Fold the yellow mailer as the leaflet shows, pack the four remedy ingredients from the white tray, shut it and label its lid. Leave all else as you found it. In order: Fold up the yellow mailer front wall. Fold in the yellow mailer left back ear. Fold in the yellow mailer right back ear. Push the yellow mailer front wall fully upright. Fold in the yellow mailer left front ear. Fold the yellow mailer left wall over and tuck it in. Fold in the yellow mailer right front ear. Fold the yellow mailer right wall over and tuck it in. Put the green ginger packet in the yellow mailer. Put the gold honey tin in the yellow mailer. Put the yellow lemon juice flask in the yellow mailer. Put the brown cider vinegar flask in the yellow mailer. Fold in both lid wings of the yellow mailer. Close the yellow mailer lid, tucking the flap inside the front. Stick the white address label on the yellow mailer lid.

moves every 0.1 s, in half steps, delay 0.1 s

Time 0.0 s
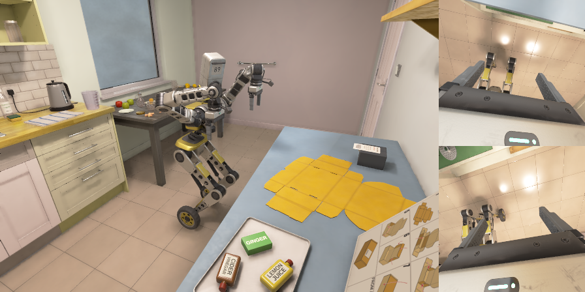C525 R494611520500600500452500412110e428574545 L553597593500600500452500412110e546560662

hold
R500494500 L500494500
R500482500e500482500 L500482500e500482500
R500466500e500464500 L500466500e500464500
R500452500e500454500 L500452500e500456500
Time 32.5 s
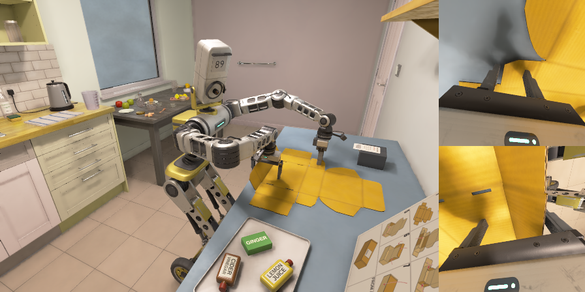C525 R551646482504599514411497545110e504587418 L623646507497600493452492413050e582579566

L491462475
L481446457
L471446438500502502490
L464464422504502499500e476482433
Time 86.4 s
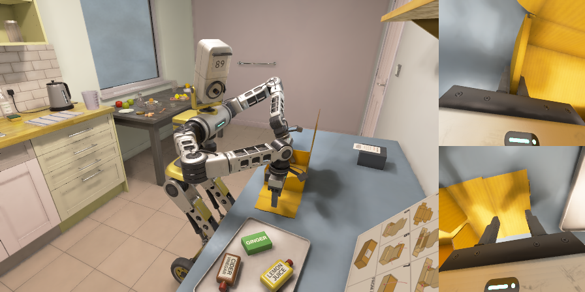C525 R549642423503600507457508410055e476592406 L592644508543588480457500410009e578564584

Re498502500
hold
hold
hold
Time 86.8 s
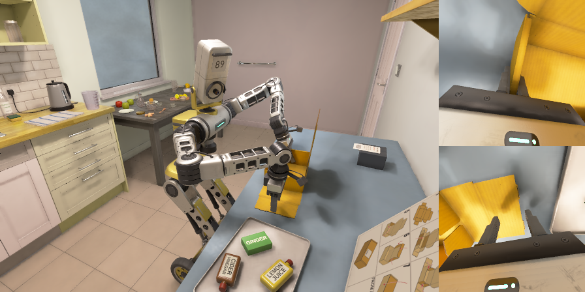C525 R548642422503600507458508410055e476592406 L592644508543588480457500410009e578564584

hold
hold
R502502502
R503502503
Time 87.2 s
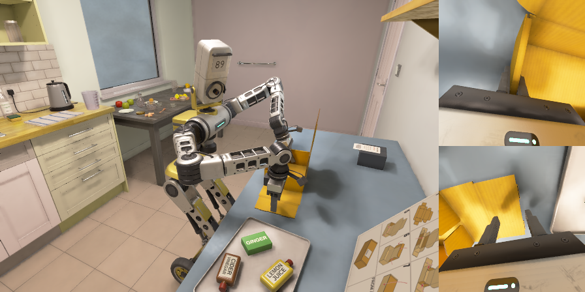C525 R548642422503600507458508410055e476592406 L592644508542588480457500410009e578564584

hold
hold
hold
hold
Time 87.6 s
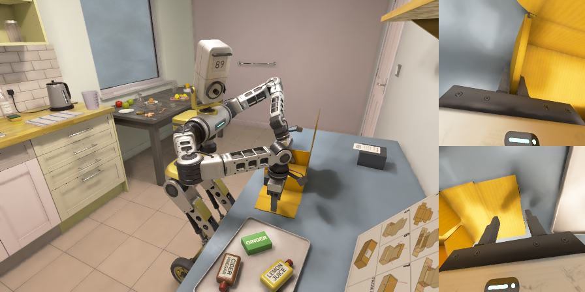C525 R549642423503600507458508410055e476592406 L592644508542588480457500410009e578564584

R500522500500500500496 L502520502
R498542500 L502524502
R498534500 L501526504
R502512500 L503528505
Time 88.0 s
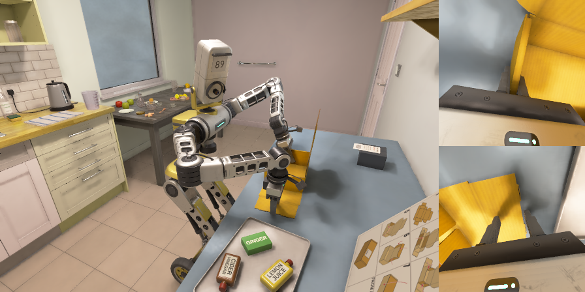C525 R548647423504600507458508410051e476594406 L592644508543588480457500410009e578564584

R506506510 L502530502
R509504516
R510504519502500500500 L500530500
R509502514504500499500
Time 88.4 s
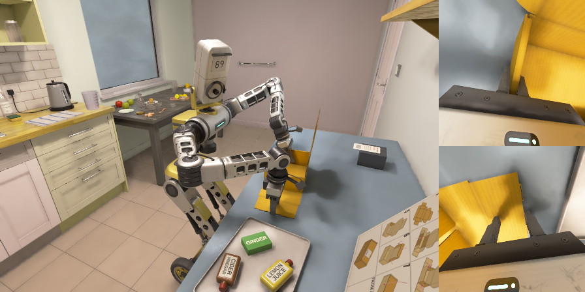C525 R548647424503600505457506410052e477594406 L591644508543588480457500410009e578564583

R509494514513500495500
R509486514525498489500 L500530498
R511480517527498488500
R511478517523498491500
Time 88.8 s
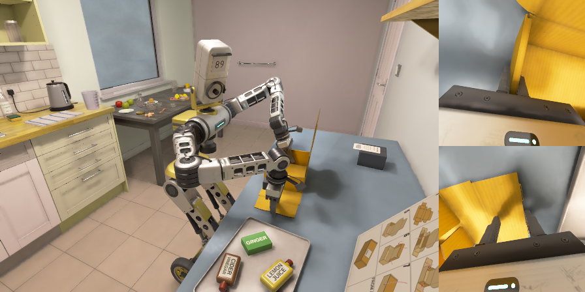C525 R548645424508598516457517411052e473595406 L591644508543588480457501409009e578564583

R512476519516498493500
R512476521
R513478523
R515480526
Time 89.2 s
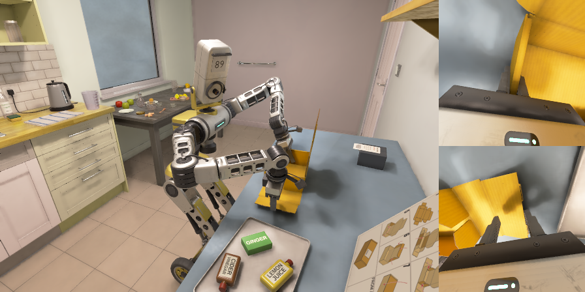C525 R549640425510598520458522412052e473594406 L592644508543588480457500410009e578564584

R516482528
R518482531504498499500
R519486533495498503500
R519492533488498506500
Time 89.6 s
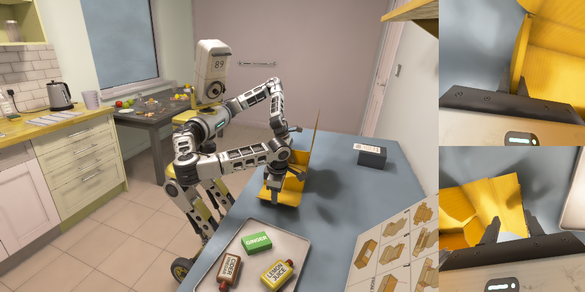C525 R550635428508598516457518411052e476592406 L591644508543588480457501409009e578564584

R517502526493498505500
R512510519
hold
hold
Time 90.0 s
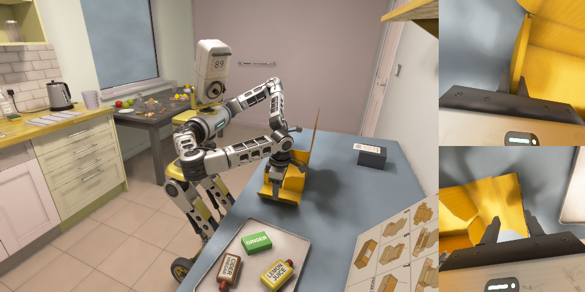C525 R551633429505599510457511411052e480590407 L591644509543588480457501410009e578564583

L501528496
hold
R506514508504498499463
R493510478493498505500 L502528498
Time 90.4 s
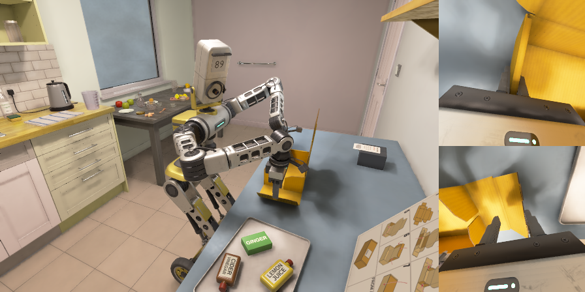C525 R551633429505599509457510410037e479590407 L592644509543588480457501410009e578565583

R479510448481498510500e488492497 L502528500
R468522423484500509500e471500493
R464528414495500503500e455510490
R476558443e467520493
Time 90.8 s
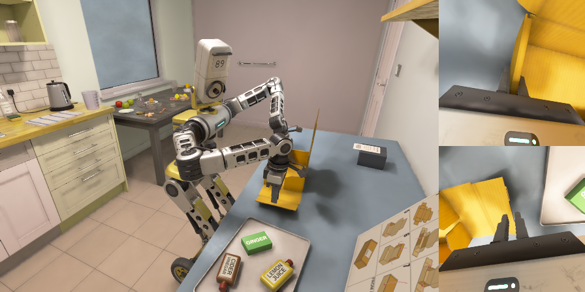C525 R544636415500600500457500410015e474590406 L592644509542588480457500410009e578564584

R495578485
R511554517 L503528503
R516512530
R518470531
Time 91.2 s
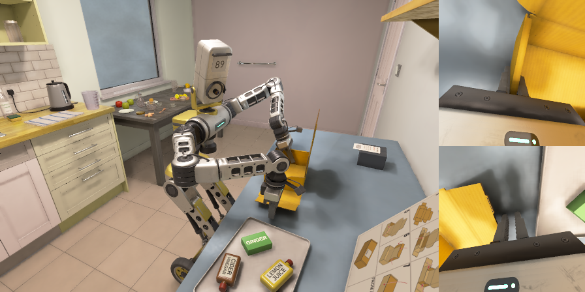C525 R545646416500600500457500410014e474593406 L591644508543588480457500410009e578564584

R515446526
R519432533500500500500
R522426540500500498500
R527432545505500485500
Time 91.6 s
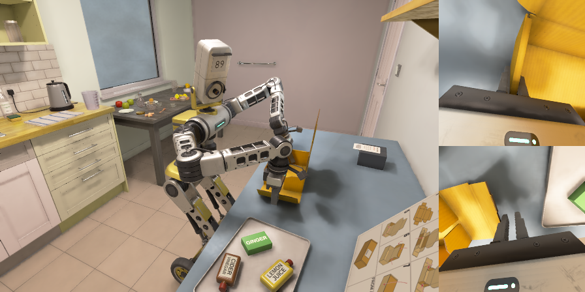C525 R548632422500600500457500410015e478589407 L591644508543588480457500410009e578564584

R532444550510500472521
R534458557515498471500
R539470564516496475538e502490502
R540484568517496477500e506498501
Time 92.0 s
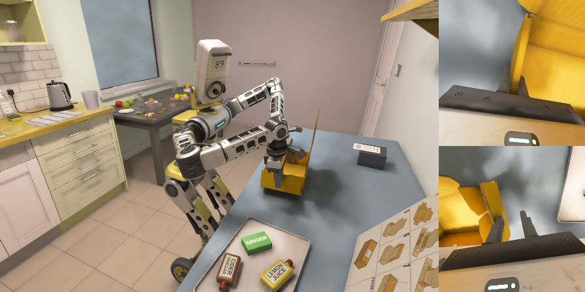C525 R554622434520598509460517410055e478587407 L591644508542588480457500410009e578565584

R542496569520496476515e504512499
R544512569524494477500e508518500
R540522566523494479500
R525518543515496487500
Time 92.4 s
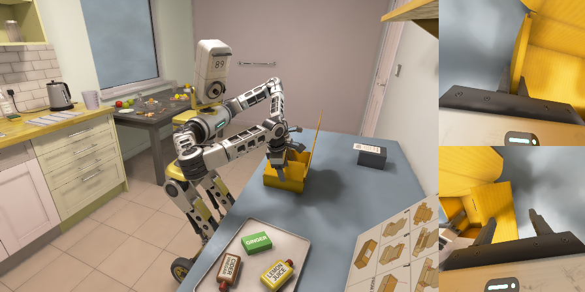C525 R563623449536590525468537413070e479590407 L591644508543588480458500409009e578565584

hold
R504504499
hold
hold
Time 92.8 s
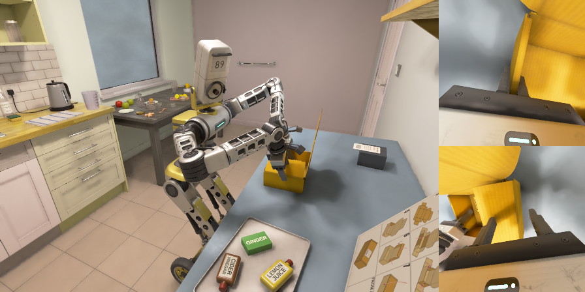C525 R564624451537588528470540413070e479591407 L591644508542588480458500409009e578565584

hold
hold
hold
hold
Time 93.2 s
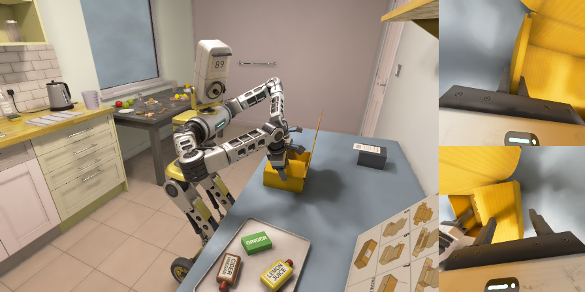C525 R564624451537589528470540413070e479591407 L591644508542588480457500409009e578565584

hold
hold
hold
hold
hold
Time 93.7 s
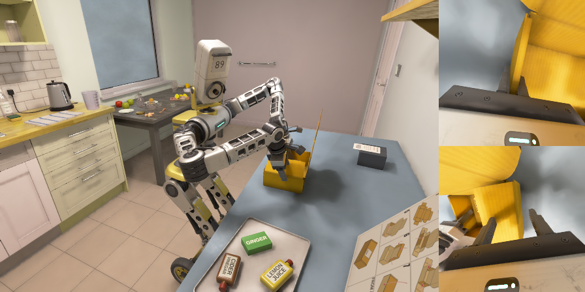C525 R564624451537589528470540413070e479591407 L591644508542588480457500410009e578565584

R502514517507498497500
R502522535512496494497
R509522543
R514518540498498502492
